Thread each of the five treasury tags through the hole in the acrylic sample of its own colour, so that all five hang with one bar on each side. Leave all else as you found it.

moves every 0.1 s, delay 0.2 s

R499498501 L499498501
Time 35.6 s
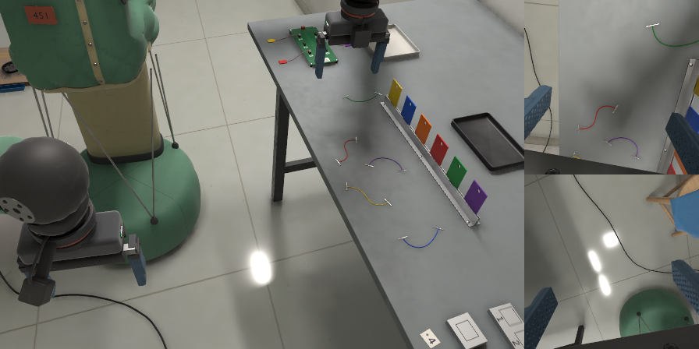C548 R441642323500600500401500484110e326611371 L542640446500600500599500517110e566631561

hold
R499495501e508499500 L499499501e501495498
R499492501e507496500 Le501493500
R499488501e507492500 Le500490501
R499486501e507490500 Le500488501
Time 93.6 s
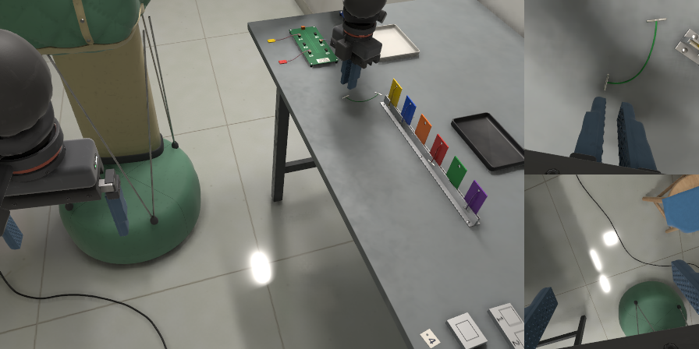C548 R441612323500600500401500484110e326580371 L547666466501600500558500418013e545637589

hold
L499498501
hold
hold
hold
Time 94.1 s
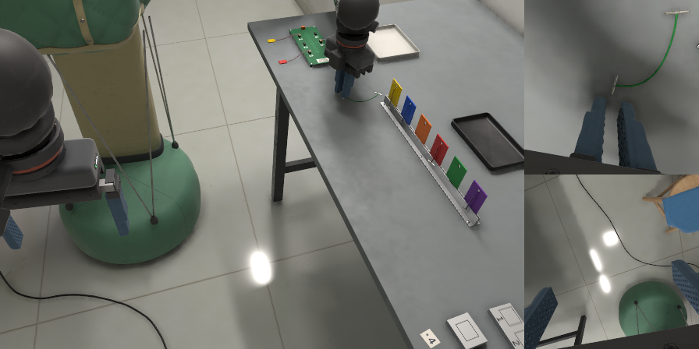C548 R441612323500600500401500484110e326580371 L546669466500600500558500418013e545638590

L499504501500501500500
L499509501500502500500
L499511502
L499509502500501500500
L498505501
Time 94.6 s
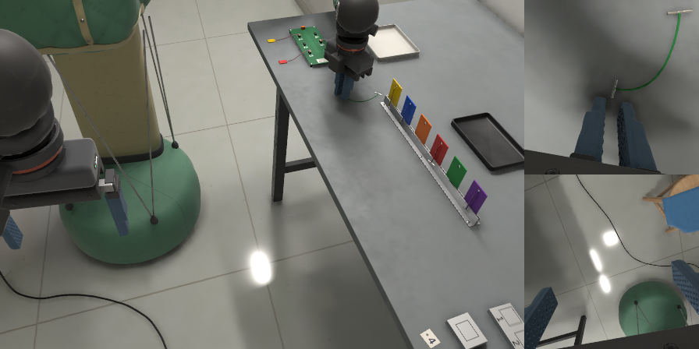C548 R441612323500600500401500484110e326580371 L546672466500600500557500418013e544638591

hold
L499499500499500500487
hold
L499499500500500500500
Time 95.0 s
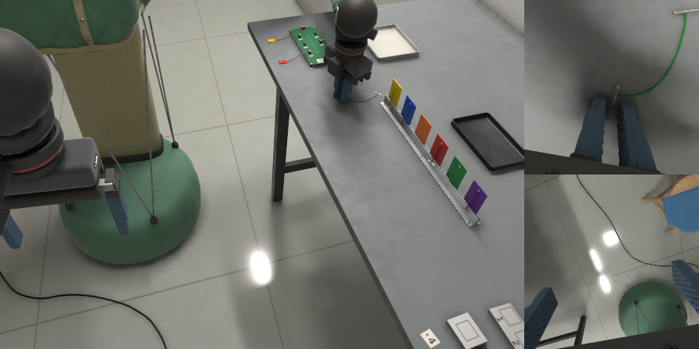C548 R441612323500600500401500484110e326580371 L546674466500600500556500417014e544638591

hold
hold
hold
L501493498
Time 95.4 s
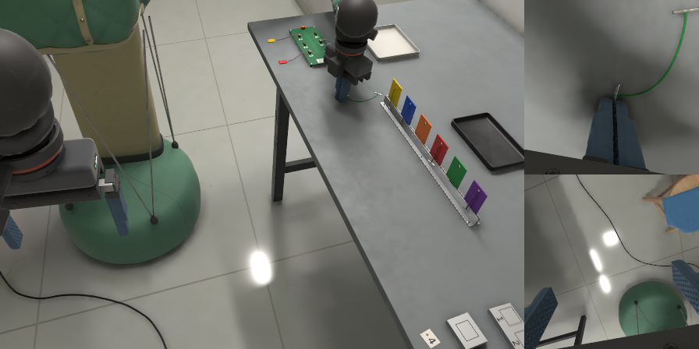C548 R441612323500600500401500484110e326580371 L546674466500600500556500417001e544638591

L502485494499501500500
L505473488500502500500
L509464482500503500500
L513459474500505500500
L516460468500506499500e529468461
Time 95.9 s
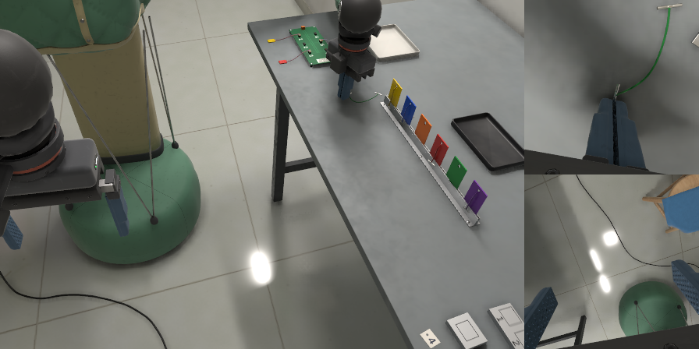C548 R441612323500600500401500484110e326580371 L548666462500600500555500416001e548635585

L519466462500506499500e530461458
L521474458500506500500
L522482454500507500500
L523489453499507500500
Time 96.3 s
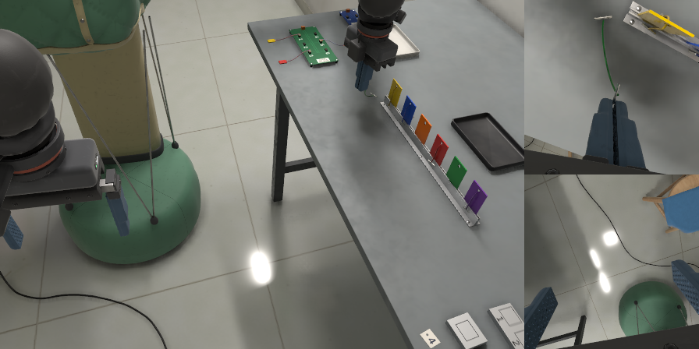C548 R441612323500600500401500484110e326580371 L554653450500600500549500413001e557626574

L524495453499507500500
L524497452499507499500
L524498453499506499500
L524498453499506499500
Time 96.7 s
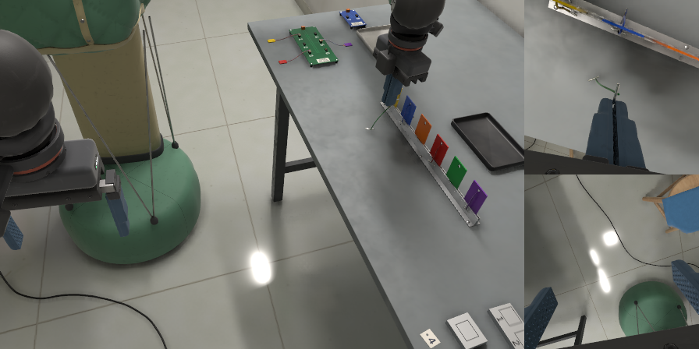C548 R441612323500600500401500484110e326580371 L565649430499600500539501408001e566609556

L524498451499506500500
L523498452499505500500e503447442
L522498456499503499500e499454443
L519502461499502499500e497464445
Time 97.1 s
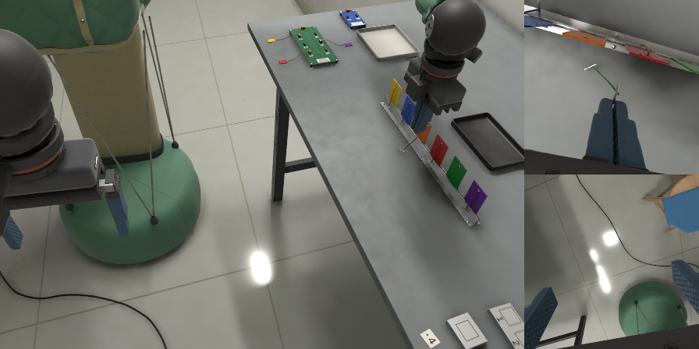C548 R441612323500600500401500484110e325580371 L576649408499600500530501405001e570583532

L513507474e496473456
L506515488e496481470
L503517497e497489479
L500514500
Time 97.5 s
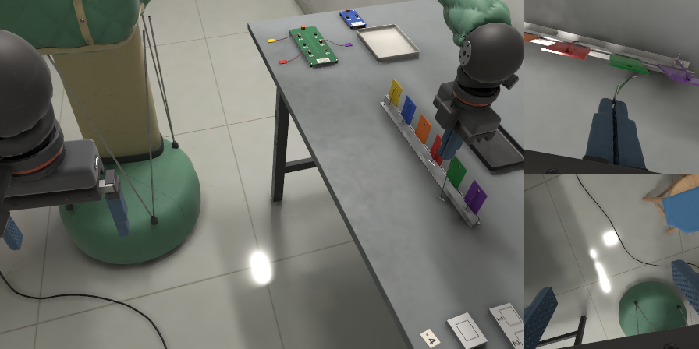C548 R441612323500600500401500484110e325580371 L583650394500600500528500404001e570574520

L499508502
L499501502500500500500
hold
L498498501
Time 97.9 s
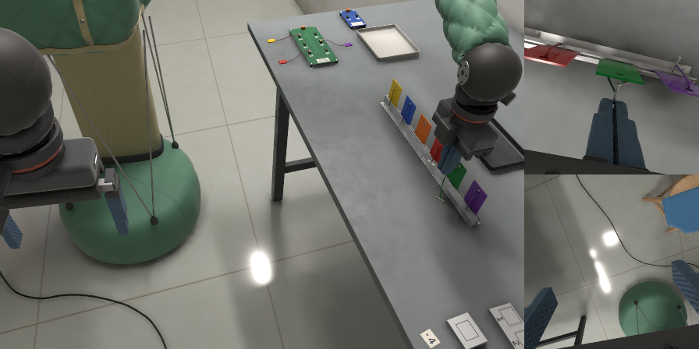C548 R441612323500600500401500484110e325580371 L584657393500600500528500404001e569572517

hold
hold
hold
L499497503
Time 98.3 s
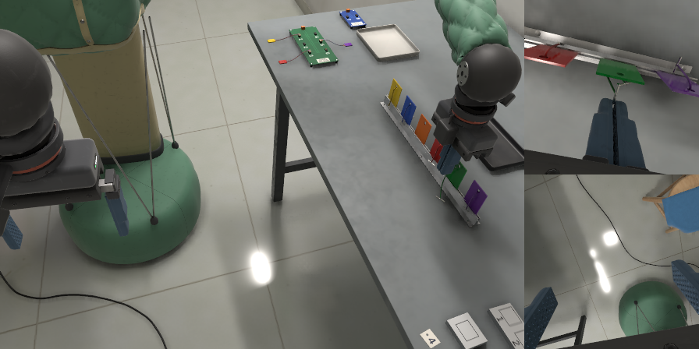C548 R441612323500600500401500484110e325580371 L584657393500600500528500404001e569572517

hold
hold
hold
L499498501500500500508
L501498502
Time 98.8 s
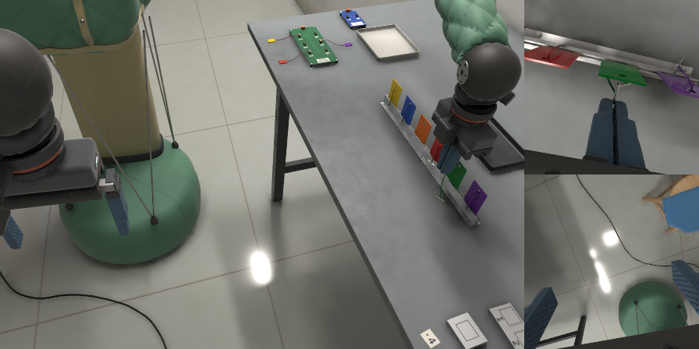C548 R441612323500600500401500484110e325580371 L584657393500600500528500404001e569572517

L503498502
L504497503
L503496503500500500508
L503494502
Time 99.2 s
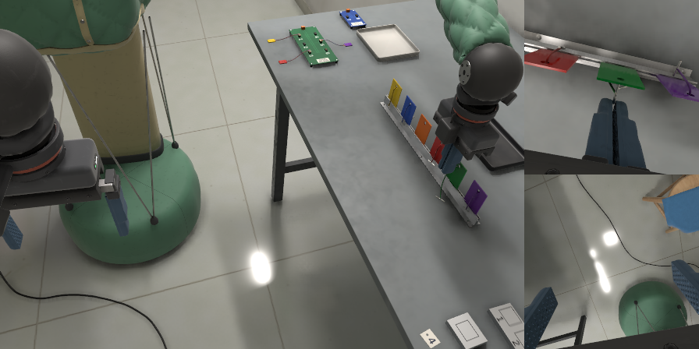C548 R441612323500600500401500484110e325580371 L585657393500600500528500404002e569573517

L502493502
L502495502
L503497503
L503499503
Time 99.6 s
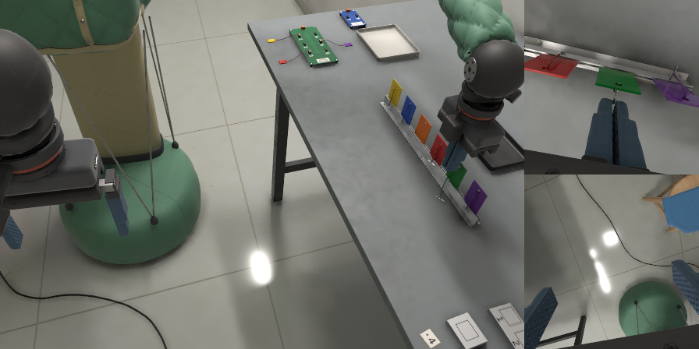C548 R441612323500600500401500484110e325580371 L587655394500600500528500404002e569573518

L503500502
L503500502
L503500502
hold
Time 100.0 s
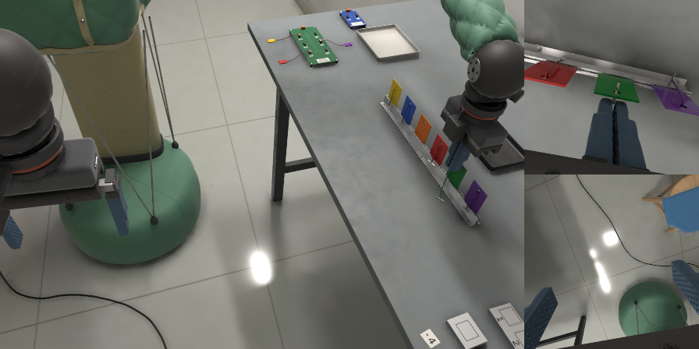C548 R441612323500600500401500484110e325580371 L588656394500600500528500404002e569573518

hold
hold
hold
hold
hold
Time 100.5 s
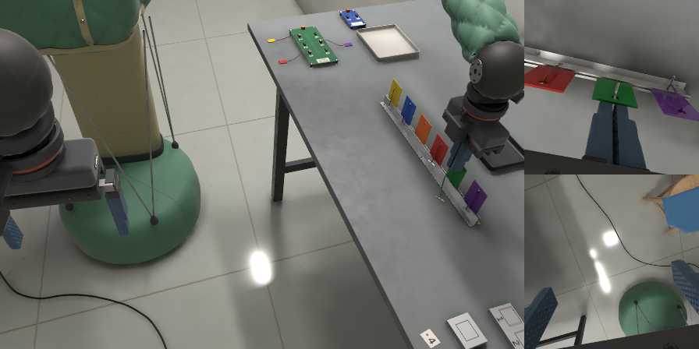C548 R441612323500600500401500484110e325580371 L589657394500600500528500404002e569573518

hold
L499497501500500500516
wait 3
L498493502
L497485501
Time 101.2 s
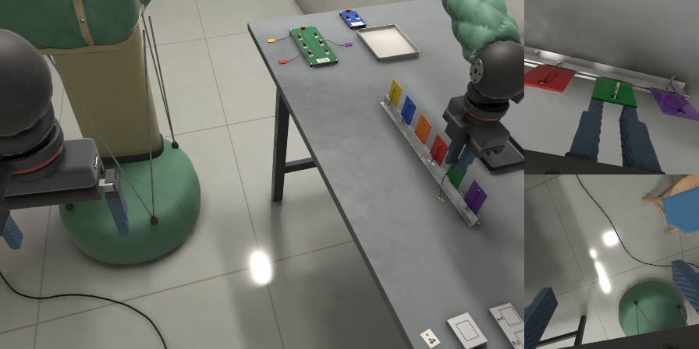C548 R441612323500600500401500484110e325580371 L589656394500600500528500404018e569573518

L498478501
L502474502
L510480505
L519493507
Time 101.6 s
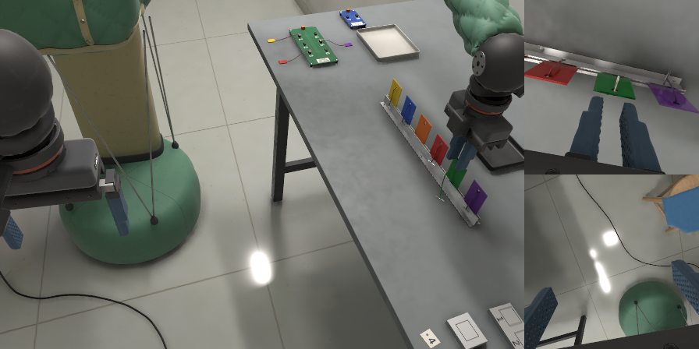C548 R441612323500600500401500484110e325580371 L589652394500600500528500404018e569572519

L519509508
L510522505
L501528502
L496524500500500499500
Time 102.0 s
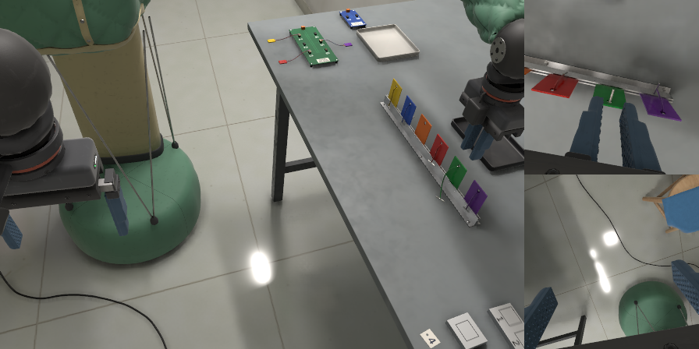C548 R441612323500600500401500484110e325580371 L595649396500600500528500404018e569573520

R498498501 L496515501
hold
L499499502
hold
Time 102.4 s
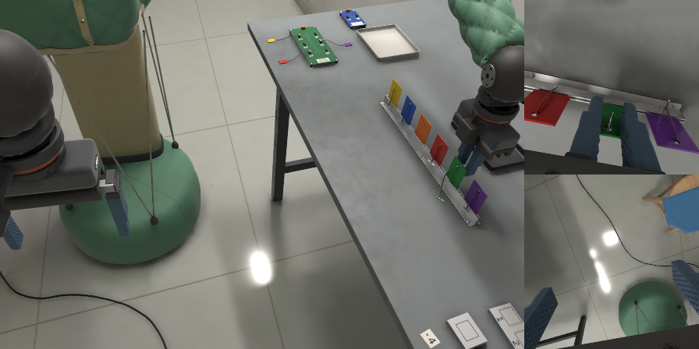C548 R441612323500600500401500484110e325580371 L595660396500600500528500404018e569573518

hold
L499497501500500500482
hold
hold
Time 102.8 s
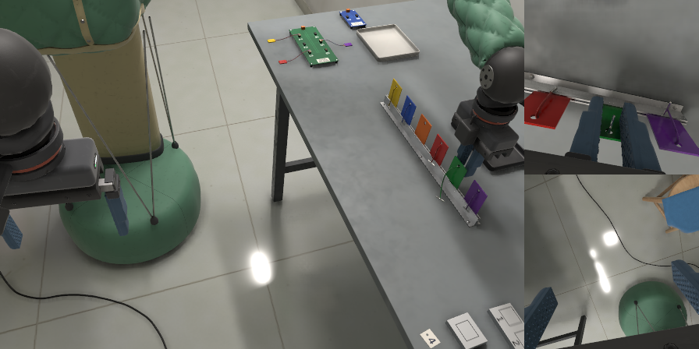C548 R441612323500600500401500484110e325580371 L595660396500600500528500404018e569573518

hold
L500498502
L502498502
L507500504
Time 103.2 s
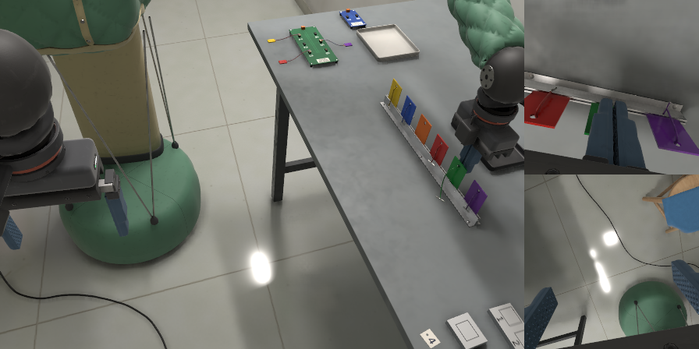C548 R441612323500600500401500484110e325580371 L595660396500600500528500404001e569573518

L512503505
L514507506
L513511505e497491482
L509511505e498493481
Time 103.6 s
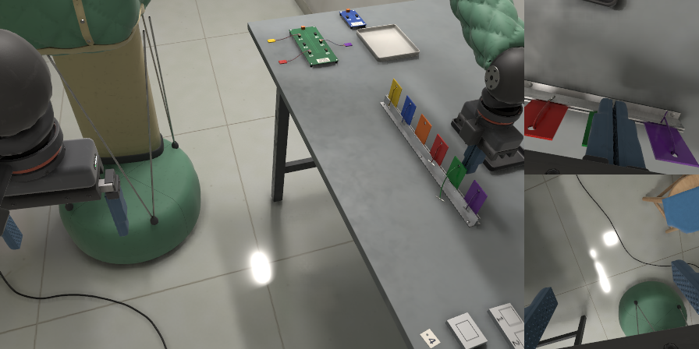C548 R441612323500600500401500484110e325580371 L599662397500600500528500404001e570574518

L505506503
L503502503
hold
L499498502
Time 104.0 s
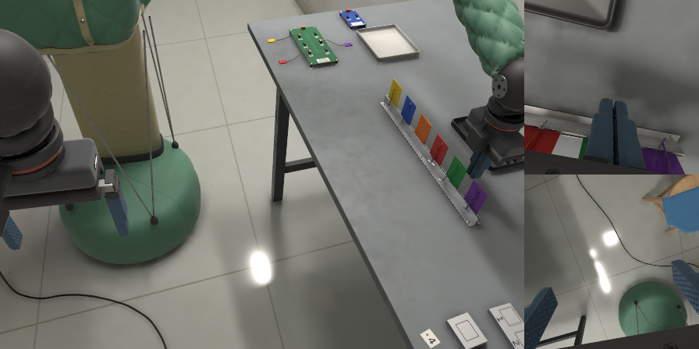C548 R441612323500600500401500484110e325580371 L603666398500600500528500404001e569573516

hold
hold
L499497502500500500516
hold
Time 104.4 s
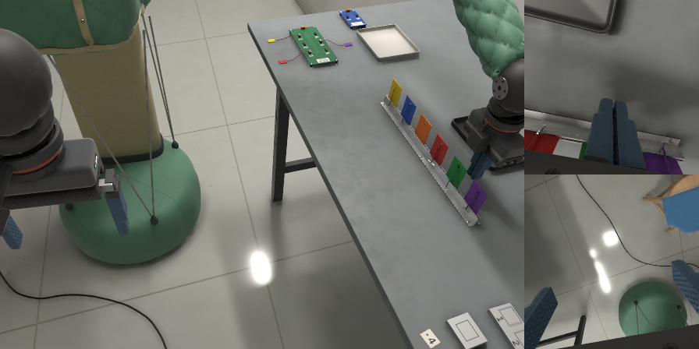C548 R441612323500600500401500484110e325580371 L604666398500600500528500404001e569573516

hold
hold
L499494502500500500540
L500488502500500500540
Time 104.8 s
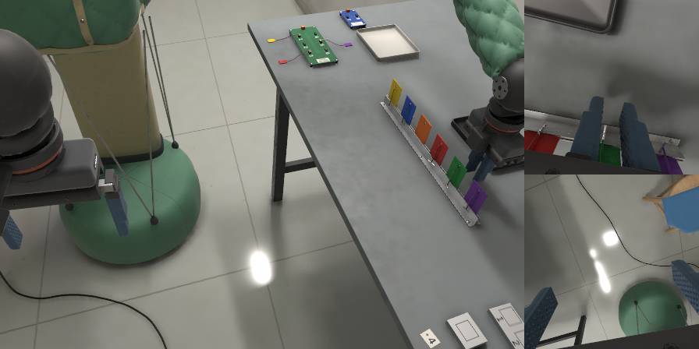C548 R441612323500600500401500484110e325580371 L604666399500600500528500404017e569573516

L502476502500500500540
L505461503500500500540
L507451504500500500540
L507449505500500500528
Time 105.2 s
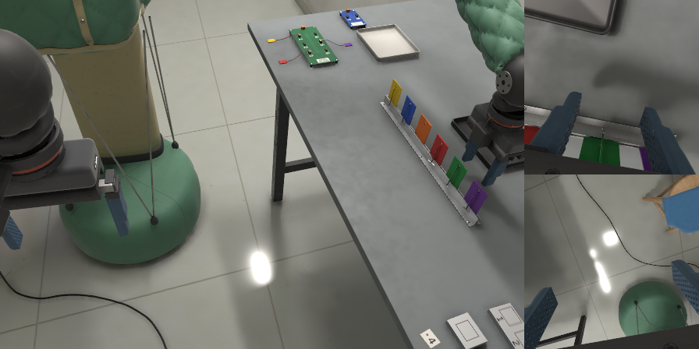C548 R441612323500600500401500484110e325580371 L605660399500600500528500404072e569572519

L506456504
L504468503
L502482502
hold
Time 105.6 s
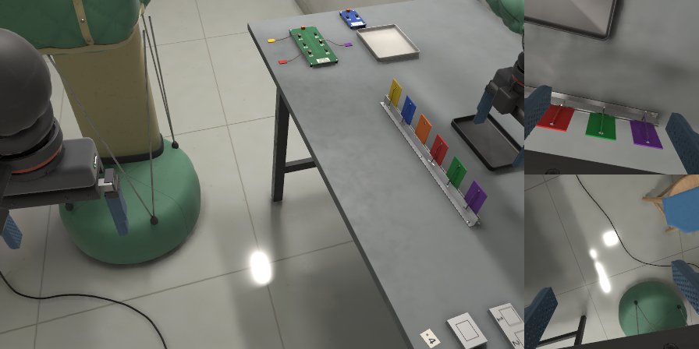C548 R441612323500600500401500484110e325580371 L608642400500600499528500404110e569570521

L499496501
hold
hold
hold
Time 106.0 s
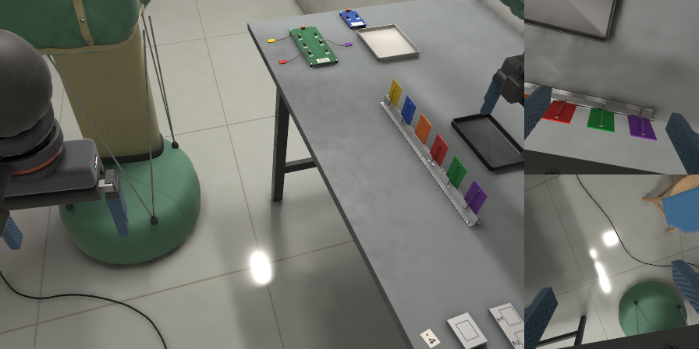C548 R441612323500600500401500484110e325580371 L608639400500600500528500404110e569570521

hold
L499498502
hold
hold
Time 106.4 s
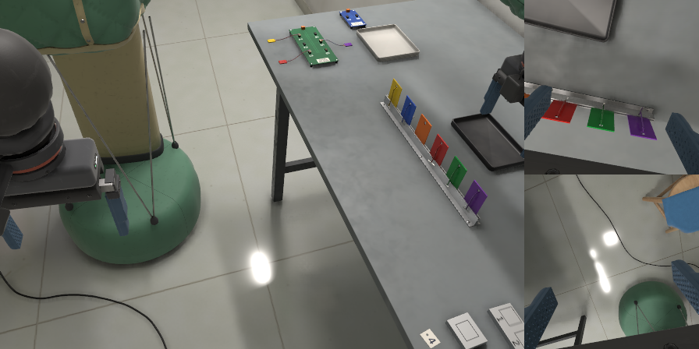C548 R441612323500600500401500484110e325580371 L608639400500600500528500404110e569569521

hold
hold
hold
hold
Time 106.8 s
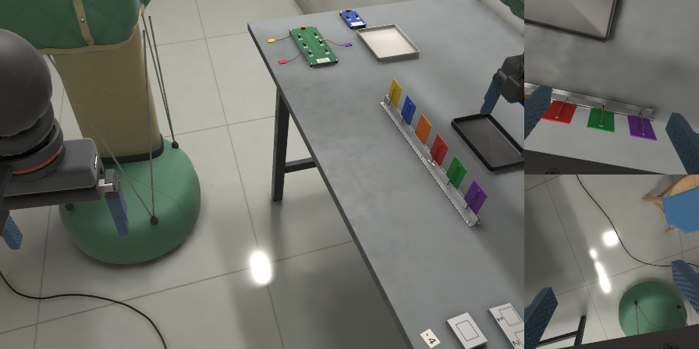C548 R441612323500600500401500484110e325580371 L608639400500600500528500404110e569570521

hold
hold
hold
hold
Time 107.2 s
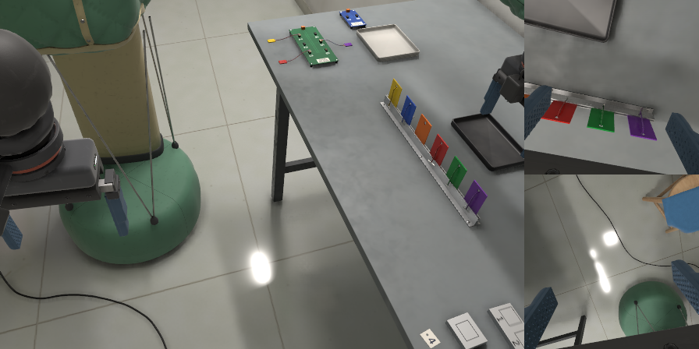C548 R441612323500600500401500484110e325580371 L608639400500600500528500404110e569570521

hold
hold
hold
hold
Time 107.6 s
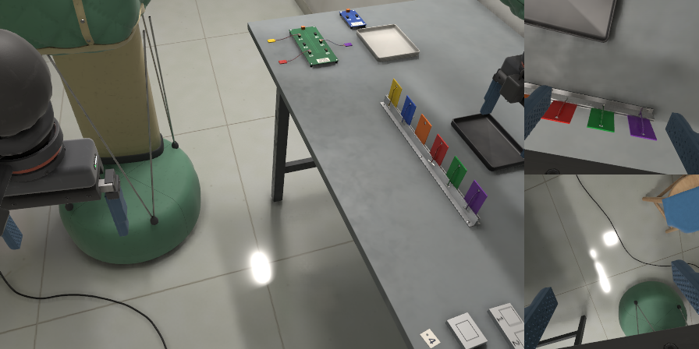C548 R441612323500600500401500484110e325580371 L608639400500600500528500404110e569570521

hold
hold
hold
hold
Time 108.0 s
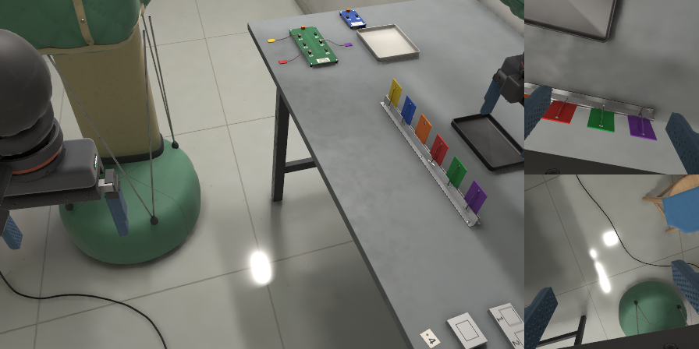C548 R441612323500600500401500484110e325580371 L608639400500600500528500404110e569570521

hold
hold
hold
hold
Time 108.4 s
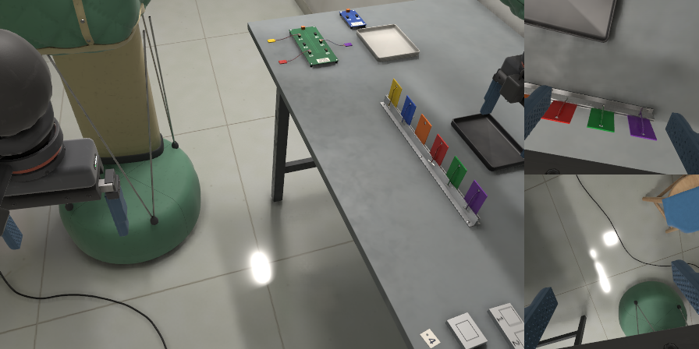C548 R441612323500600500401500484110e325580371 L608639400500600500528500404110e569570521

hold
hold
hold
hold
